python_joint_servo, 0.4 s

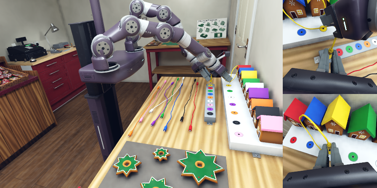R joints -32 62 32 35 137 -7 47, 648 159 941, 63 30 -71, 43 -90 0, 12. L joints 10 19 77 61 122 28 29, 541 182 928, 63 -30 -71, -42 -91 1, 12. Torso joints 801. Base. Camera 543 -915 1359, -36 83 -43, 93 34 -11
right.servo_j([-0.563, 1.090, 0.564, 0.617, 2.399, -0.128, 0.824])
right.gripper.move(0.012)
left.servo_j([0.172, 0.324, 1.343, 1.073, 2.128, 0.492, 0.505])
left.gripper.move(0.012)
torso.move(0.801)
base.move(0.000, 0.000, 0.000)

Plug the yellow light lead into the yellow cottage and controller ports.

right.servo_j([-0.572, 1.093, 0.656, 0.508, 2.345, -0.138, 0.878])
right.gripper.move(0.000)
left.servo_j([0.184, 0.349, 1.365, 1.040, 2.147, 0.519, 0.476])
left.gripper.move(0.000)
